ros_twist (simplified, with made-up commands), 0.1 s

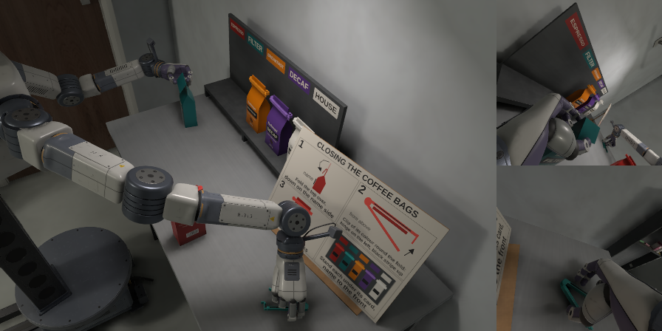R 335 -846 21, 0 0 -100, -71 -71 0, 46, tips 15 16 124, 24 77 126, 6 76 125, -10 40 66, -21 39 60. L 612 -63 163, -48 -87 8, -88 48 0, 19, tips 15 -20 124, 16 -65 125, 6 -43 74, -10 -40 66, -22 -39 59. Base. Camera -31 -1050 891, 50 50 -71, 72 -70 1

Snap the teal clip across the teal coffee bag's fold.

right_twist: {linear: {x: 0.001, y: 0.002, z: -0.015}, angular: {x: 0.00, y: 0.00, z: 0.00}}
right_gripper: {position: 0.038}
right_thumb: {thumb_x: 0.000, thumb_y: 0.012, thumb_z: 0.000}
right_index: {index_x: 0.000, index_y: -0.021, index_z: 0.000}
right_middle: {middle_x: 0.000, middle_y: -0.017, middle_z: 0.000}
right_ring: {ring_x: 0.000, ring_y: 0.000, ring_z: 0.000}
right_little: {little_x: 0.000, little_y: 0.000, little_z: 0.000}
left_twist: {linear: {x: 0.004, y: -0.003, z: -0.006}, angular: {x: 0.00, y: 0.00, z: 0.00}}
left_gripper: {position: 0.018}
left_thumb: {thumb_x: 0.000, thumb_y: 0.000, thumb_z: 0.000}
left_index: {index_x: 0.000, index_y: 0.011, index_z: 0.001}
left_middle: {middle_x: 0.000, middle_y: 0.000, middle_z: 0.000}
left_ring: {ring_x: 0.000, ring_y: 0.000, ring_z: 0.000}
left_little: {little_x: 0.000, little_y: 0.000, little_z: 0.000}
cmd_vel: {linear: {x: 0.000, y: 0.000}, angular: {z: 0.00}}
